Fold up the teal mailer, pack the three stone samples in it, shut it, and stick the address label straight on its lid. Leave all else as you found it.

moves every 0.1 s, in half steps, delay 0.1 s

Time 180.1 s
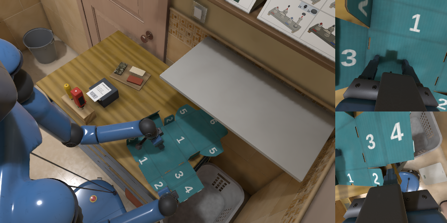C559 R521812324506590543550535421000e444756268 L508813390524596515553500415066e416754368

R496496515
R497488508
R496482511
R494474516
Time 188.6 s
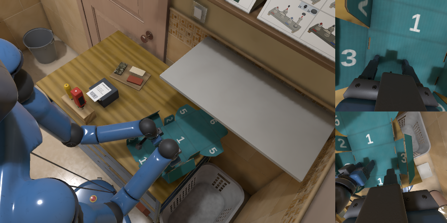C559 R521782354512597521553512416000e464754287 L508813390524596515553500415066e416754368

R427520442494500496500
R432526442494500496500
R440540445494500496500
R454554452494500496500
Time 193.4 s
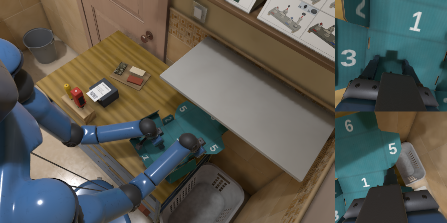C559 R560795373540588525554500416000e481745302 L509813390524596515554500416066e416754368

R447500468493500509500
R441506464491500515500
R440516467488500518500
R441526469485500522500
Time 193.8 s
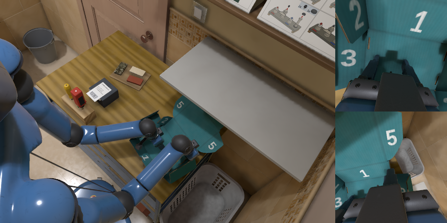C559 R549791367537590524554500416000e474749296 L509813390524596515553500415066e416754368

R449534472485500522500
R459538476488500518500
R475534487494500511500
R488528492 L497518499
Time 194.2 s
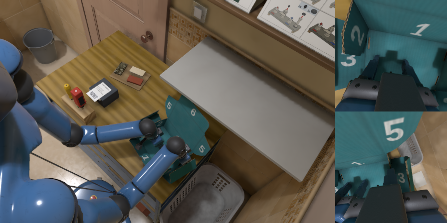C559 R538796361525596515554500416000e471751294 L509813390524596515553500415066e416754367

R497524497 L493494499
R500520500 L489466496499506503500
L495440498504530505500
L495434498511558511487
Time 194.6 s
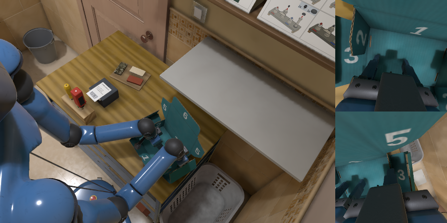C559 R536797360523596515553500415000e470751293 L507810389524596515552500415066e415754367

L492436497514572513500
L488438498516574513500
L477444503516574513500
L466454506514576513500
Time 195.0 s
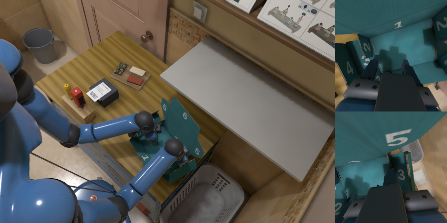C559 R536797360523596515553500415000e470751293 L504795388523596513504513401066e414754367

L453470512514576513500
L444486517516574513500
L440502522516574513500
L443514524514572513500
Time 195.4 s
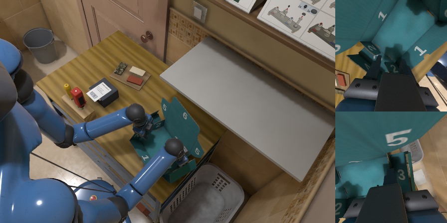C559 R536797360523596515553500415000e470751293 L493787390521597512449522417053e408755367

L457518521511554511500
L472518516507532506500
L492522512503514503500
L508524509
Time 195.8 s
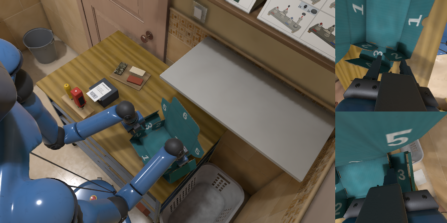C559 R536797360523596515553500415000e470751293 L483790395520597512419523446053e399756365

L521516513498500505500
L531508517495500509500
L545506524492500512500
L556512530489498515500
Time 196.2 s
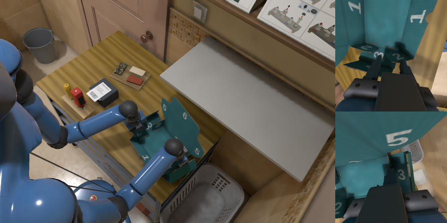C559 R536797360523596515553500416000e470751293 L486793397517598510417520448053e404756367

R505518502 L557522532488498518500
L552528530490500517500
L535530520494500511500
L515528509
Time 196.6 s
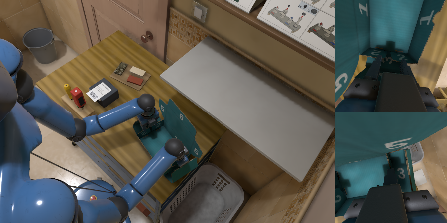C559 R537798360523596515554500416000e470751293 L497796403504600502416504446053e422752374

L503520501
hold
hold
R493476505509498511500
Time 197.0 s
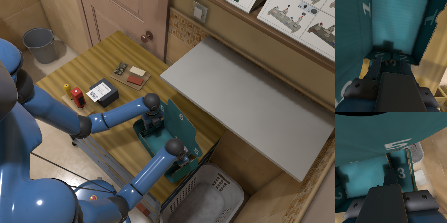C559 R537798360523596515554500416000e470751293 L499798405502600501416503446052e425751375

R488440507521498519500
R493420503528498519500
R499424494529498518532
R515444474528500520500
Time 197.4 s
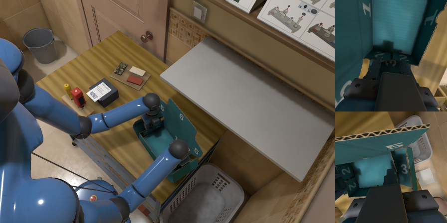C559 R535787361513595528554517417000e471751291 L500798405502600502416503446053e425751375

R530466452528500520500
R538480442528498519500
R540490441528498519500
R536512452528498519500
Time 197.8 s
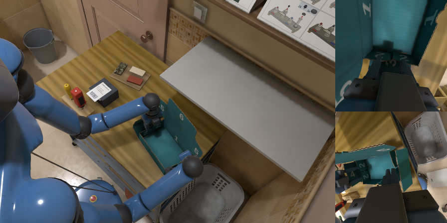C559 R540778352500587549550542424010e475752285 L500798405503600502416503446053e425751375

R532538467529498518500
R523558488529500518500
R513570505528500519500
R509576511528500519500
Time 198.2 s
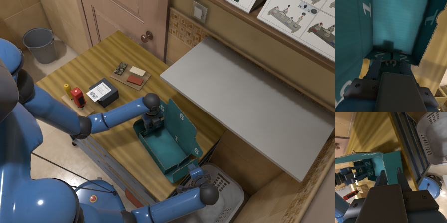C559 R547785344488573567543565437032e479751280 L500798405503600502416503446053e425751375

R506572513525500518500
R494554522515500509500
R479536533502500499500
R476508536488504488500
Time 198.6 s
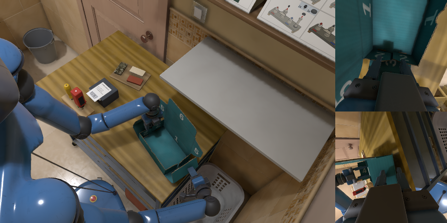C559 R547799347479558579535579450032e484749280 L500798405503600502416503446053e425751375

R477484532481506480500
R480478528481506480500
R481482528481506482500
R483486527483506481500
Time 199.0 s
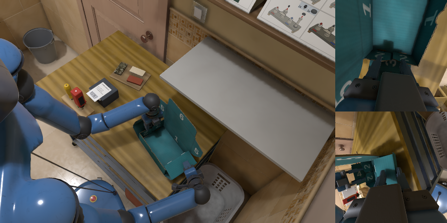C559 R542798354490569572542569441032e475752281 L500798405503600502416503446053e425751375

R482490529483504481500
R480494530482504479500
R480500530482504477500
R491520524481504476500
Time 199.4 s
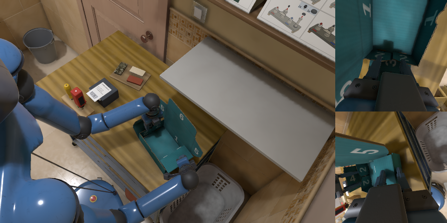C559 R538795360504578562549553431032e468754282 L500798405503600502416503446053e425751375

R504540514479506472500
R507544506478506470500
R503536503478504470500
R501532502478502470500
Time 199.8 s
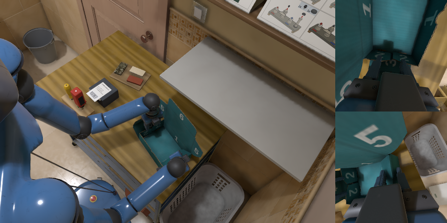C559 R537801363523584549555530422032e463754282 L500798404503600502416503446053e425751375

R500532500477502473500
R504528494479500481500
R511524489481500486500
R511518489488500492500
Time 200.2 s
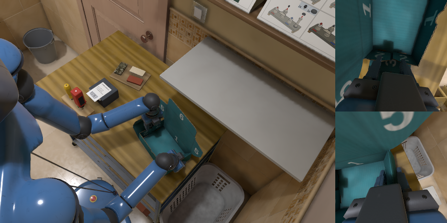C559 R537807363540585535558506419033e461755283 L500798404503600502416503446053e425751375

hold
hold
R503506497498502501480
hold
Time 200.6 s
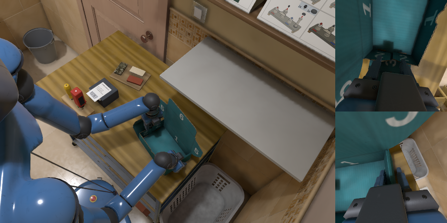C559 R538809362543584532558501419033e461755283 L500798405503600501416503446053e425751375

hold
hold
hold
hold
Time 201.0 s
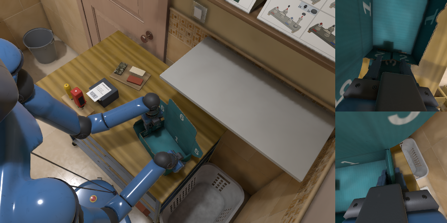C559 R538809362544585531557500418020e461755283 L500798405503600501416503446053e425751375

hold
hold
hold
hold
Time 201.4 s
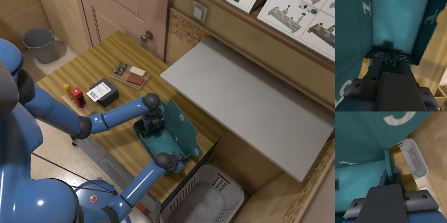C559 R538809362543585531558500418016e461755283 L500798404502600502416503446053e425751375

hold
R501508502
R501514502
R501524502
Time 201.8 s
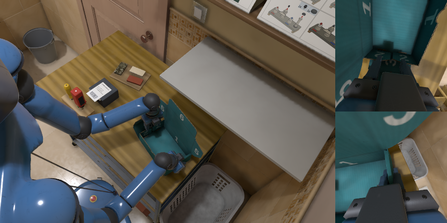C559 R538809361544584531557500418015e461755283 L500798404502600502416503446053e425751375

R501532502
R499536503
R499542503
R499550503
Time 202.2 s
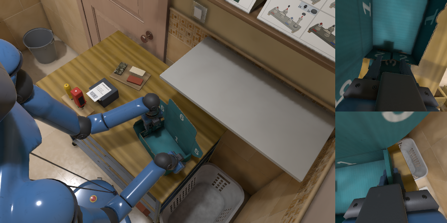C559 R538810361544584530557500418015e461754284 L499798404503600502416503446052e425751375

R501554502
R501552502
hold
hold
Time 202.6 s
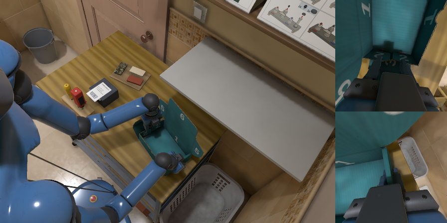C559 R538811361543585530557500418015e462754285 L499798404503600502416503446052e425751375

hold
hold
R502550504
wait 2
R503534503
R503516503502498495500
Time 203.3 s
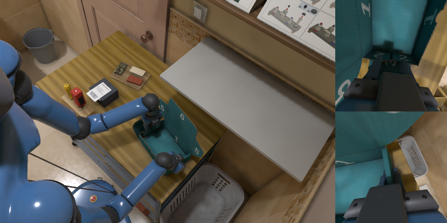C559 R538812361542586529557500418015e462754285 L499798404503600502416503446053e425751375

R503500503
R504486505
R504484505
R502490506505498496500
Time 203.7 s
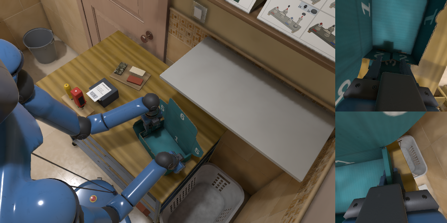C559 R538810361542586529558499418014e462755284 L499798404502600502416503446052e424751375

hold
hold
R503508503
R502516504
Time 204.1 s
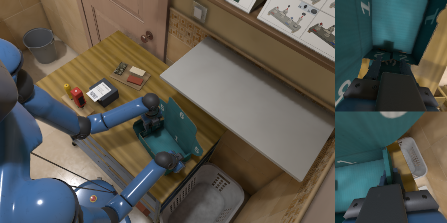C559 R538809361543585530558500419014e461755284 L499798404503600502416503446052e424751375

R502520504
R502522504
R502530504
R502538504
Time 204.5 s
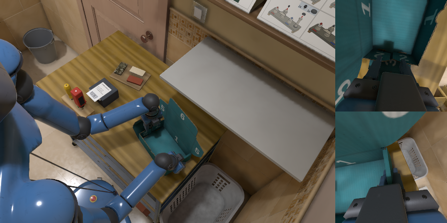C559 R538810361543585531558500419014e461754284 L499798404503600502416504446053e425751375

R502544504
R502548504
R502548504
hold
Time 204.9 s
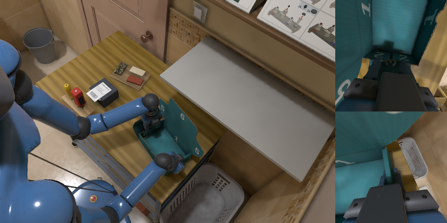C559 R538811361543585530558500419014e462754284 L499797404503600502416504446053e425751375

hold
hold
hold
hold
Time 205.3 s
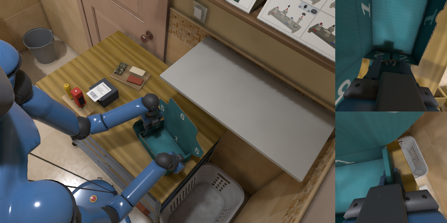C559 R538812361542586530558500419014e462754285 L499798404503600502416504446053e425751375

R503538503 L503486497489478489500
R503528503 L505454491480458478480
R503520503 L510432493476452473500
R503512503 L508430499473452472500
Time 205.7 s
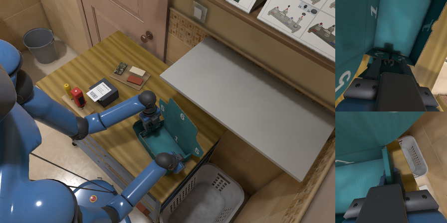C559 R538812361541586529558500419014e462754285 L499793403511599496426506433053e421752375

L496442515468454477500
L482458534462456482500
R503512503 L473472549458456483500
L470486556455456487500
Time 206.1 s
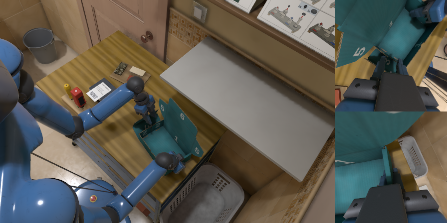C559 R538811361541586530558500419014e462755284 L498779406533592480455497411033e416753377

L470496556452458494500
L473504553449458502500
L483528542448456505500
L497552528449454507500
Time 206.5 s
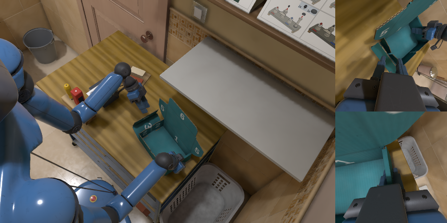C559 R538811361542586530558500419014e462754284 L491777417547580462485465408033e412753383

L506564515449452507500
L513568510451450508500
L515568509454450509500
L516566506458454509500
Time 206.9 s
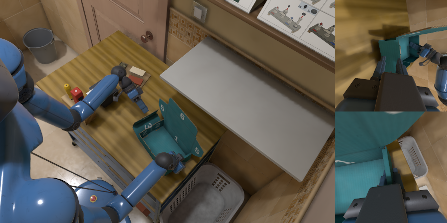C559 R538811361542586530558500419014e461754284 L491790422560565453518432429033e410753384

L521554489475470507500
L527534471495488504500
L527506467514496507500
L524486470524496511500
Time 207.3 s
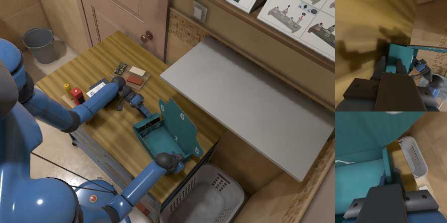C559 R538811362542586530558500419014e462754284 L495801419568559455536421451033e409753382

L521480473527494512500
L519482474524494509500
L521486473524496509500
R503514501503500497522 L523490473524496511500
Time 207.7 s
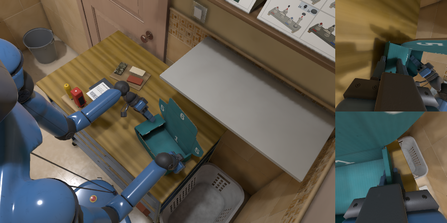C559 R538811362542586530558500419014e462754284 L500797413564571470544434439033e406755374

L523494473526496510500
R503512501 L524502475526496510500
R503504501 L520522485530496509500
R503496501 L514540498534494509500
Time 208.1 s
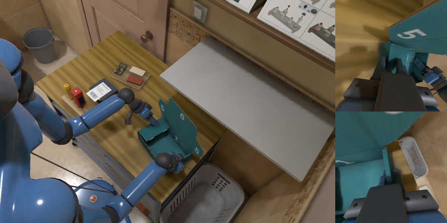C559 R538811362542586530558500419014e461754284 L504795407558580488551452429033e405756370

R503496501 L508542503535494511500
R500494500 L503536501535496511500
R487460490 L500532500533498512500
R474424481 L498530501532498513500
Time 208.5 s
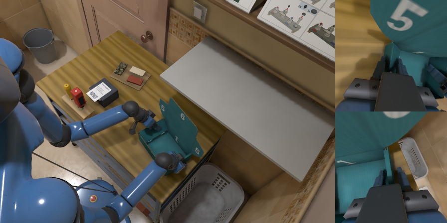C559 R538810362543585531558500419036e461755283 L506803407552584512557476421033e403756367

R472408475504496494500 L494526507527498512500
R477408473511492489500 L489524511520500511490
R498412464513490486500 L491516510510500509490
R519416457513490484516 L495510504504500505480
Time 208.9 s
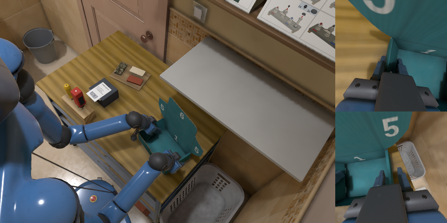C559 R533792356546582536561501421036e455756276 L506808408545584530558497419033e403756366

R535422450513490484500 L499506503
R546428445515488485500
R550430444515488485500
R550432444514490483500
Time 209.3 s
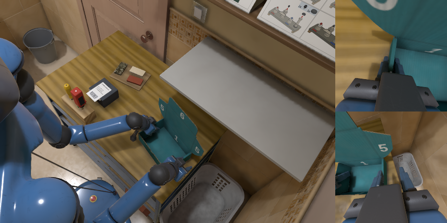C559 R540774346551571548567501426052e450756271 L505809408544585531558500419017e403756366

R548432445514490483500
R545436448513490484500 L500500500500500500497
R528460468509494490500
R509488490 L500502500
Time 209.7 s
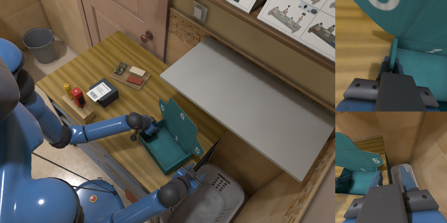C559 R550759333555559559574500432052e450756271 L505809408544585531558499419016e403756366

L500506500
L500514500
L500522500
L500530500499500503500
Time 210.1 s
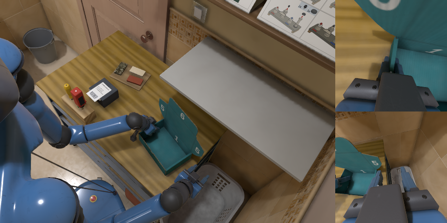C559 R551757332555557561574500433052e450756271 L505809408544584531558499419015e403756366

L500536500
L500542500
L500548500
L500554500
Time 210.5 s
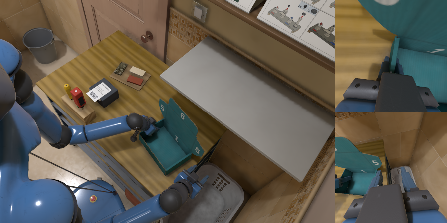C559 R550757332555557561574500433052e450756271 L505811408543585531559500419015e404756367

hold
hold
hold
L503548501
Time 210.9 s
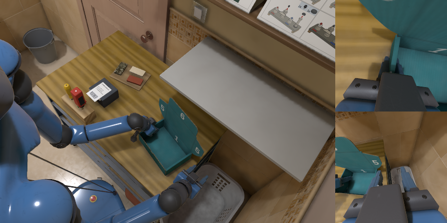C559 R550757332555557561574500433052e450756271 L505811408541586530559500419015e405756367

hold
hold
R511504506
R515506509
hold
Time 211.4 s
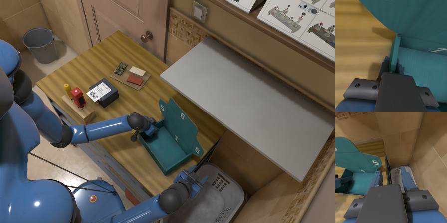C559 R550757332555557561574500433052e450756271 L505812408541586530559500419015e406756367

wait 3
L503548503
hold
hold
L506532504
L509516507
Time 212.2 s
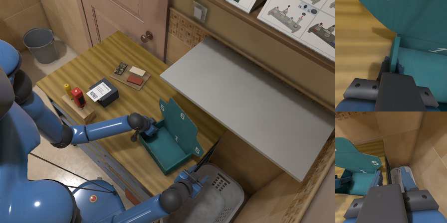C559 R551757332555557561574500433052e451756271 L505812408541586530559500419015e406756367

L513498510504504494500
L516484513
L510486509
hold
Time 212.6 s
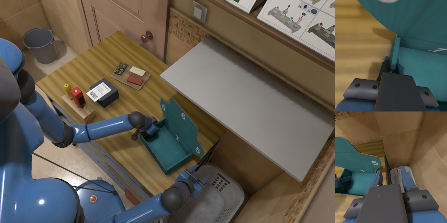C559 R552758333555557561574500433052e451757271 L506810409541586529558500418014e406756367

hold
hold
hold
hold
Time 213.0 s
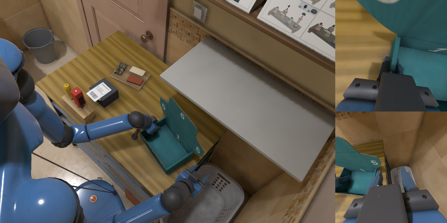C559 R552757332555557561574500433052e451756271 L506809409543585530558500418014e406756367

L502500499
L499498498
hold
hold
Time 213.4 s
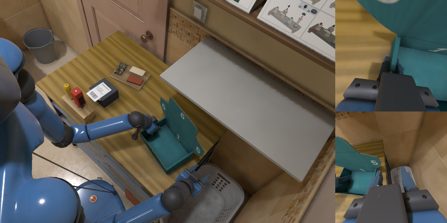C559 R552758333555557561574500433052e451756271 L507809409543585530558500418014e405756367

hold
hold
L500508500
L500514500
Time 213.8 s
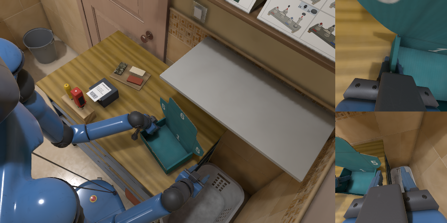C559 R552758333555557561574500433052e451756271 L506809409543585530558500418014e405756367

L499518498
L497524499
L496530500
L496534500
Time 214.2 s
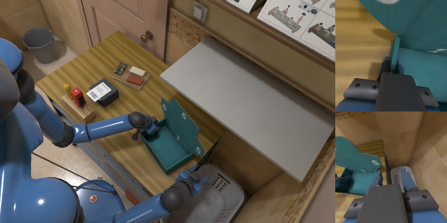C559 R552758333555557561574500433052e451756271 L507811409543585530558500418014e406756367

L496540500
L496544500
L496546500
hold
